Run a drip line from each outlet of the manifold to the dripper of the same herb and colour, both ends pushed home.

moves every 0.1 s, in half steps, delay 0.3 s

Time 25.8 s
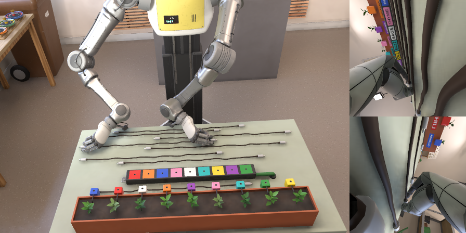C540 R383742493411546500500500400008t516533634i516568635m507547581r489544571e376678575 L527742496589546503496500600009t515468634i516432635m507453580r489457571e536648516

Rt502510499i501492499 Lt501496499i501507500
Rt502511499i501491499 Li501508499
Rt502512498i501491499 Li502510499
Rt502512497i502491498 Li502510499
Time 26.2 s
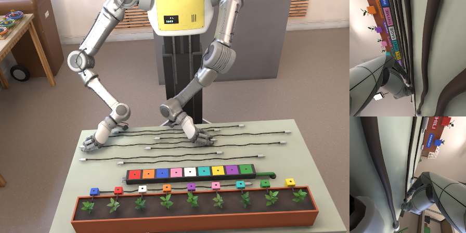C540 R383742493411546500500500400006t516534636i517565637m507547581r489544571e376678575 L527742496589546503496500600008t515468636i516434637m507453580r489457571e536648516

Rt503520494i503484494m500500497r500500498 Li502511498
Rt503528490i504477490r500500497 Lt500496499i501508498
Rt504530489i505475489m500500496r500500497 Lt501488497i502515495m500500498r500499499
Rt504529489m500500497r500500497 Lt502480494i504523492m500500496r500500497
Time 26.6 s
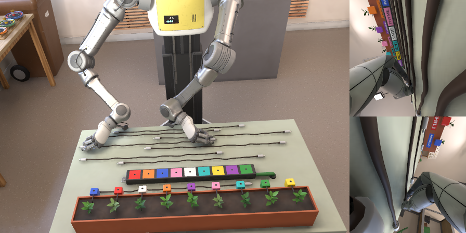C540 R383742493411546500500500400002t516536636i517562637m507547580r489544571e376678575 L527742496589546503496501600004t516467635i517438637m507453580r489457571e536649516

Rt504529489m500500497r500500497 Lt502476491i505528488
Rt504529489m500500497r500500497 Lt502477492m500500497r500500497
Rt504529489m500500497r500500497 Lt502477492i505527489m500500497r500500497
Rt504529489m500500497r500501497 Lt502478492m500500497r500500497
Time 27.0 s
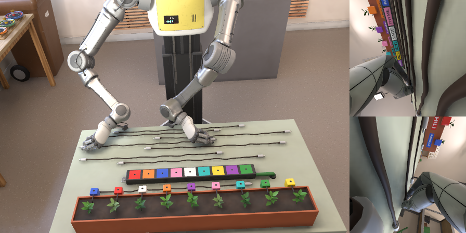C540 R383742493411546500500500400000t516538636i517561636m507547576r489544567e376678575 L527742496589546503496501600001t516464634i517440637m507453577r489457569e536649516

Rt504529489m500500497r500501497 Lt502478492m500500497r500499497
Rt504529489m500500497r500501497 Lt502478492m500500497r500499497
Rt504529489m500500497r500501498 Lt502478492m500500497r500499497
R501500499500500494500t505535485i506470486m500501497r500501499 L503504503502500507500t503472489i506533485m500500497r500499497
